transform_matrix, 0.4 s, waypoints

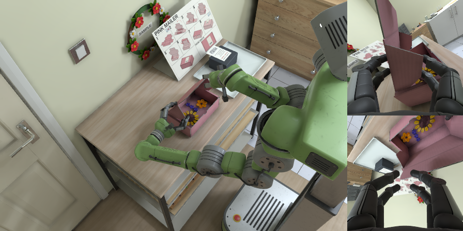R 466 -48 280, 57 -36 -74, 59 81 6, 22, tips 18 -19 147, 18 19 147, -18 19 147, -18 -19 147. L 549 95 131, 7 -99 -8, -80 -1 -60, 67, tips 19 41 146, 18 -42 146, -18 -41 147, -18 37 146. Base. Camera -13 676 1265, 41 -40 -82, -77 -64 -8
right matrix: -0.571 0.587 0.574 0.466 0.468 0.807 -0.360 -0.048 -0.675 0.063 -0.735 0.280; gripper: 0.022; thumb: 0.018 -0.019 0.147; index: 0.018 0.019 0.147; middle: -0.018 0.019 0.147; ring: -0.018 -0.019 0.147
left matrix: -0.596 -0.800 0.070 0.549 -0.109 -0.006 -0.994 0.095 0.795 -0.601 -0.084 0.131; gripper: 0.067; thumb: 0.019 0.041 0.146; index: 0.018 -0.042 0.146; middle: -0.018 -0.041 0.147; ring: -0.018 0.037 0.146
base: 0.000 0.000 0.000

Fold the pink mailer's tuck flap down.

right matrix: -0.288 0.894 0.343 0.520 0.918 0.360 -0.167 -0.003 -0.273 0.266 -0.924 0.280; index: 0.018 0.020 0.147; ring: -0.018 -0.020 0.147
left matrix: -0.610 -0.790 0.068 0.549 -0.105 -0.005 -0.995 0.094 0.786 -0.613 -0.079 0.126; gripper: 0.065; thumb: 0.019 0.042 0.146; index: 0.018 -0.039 0.146; middle: -0.018 -0.042 0.147; ring: -0.018 0.046 0.146
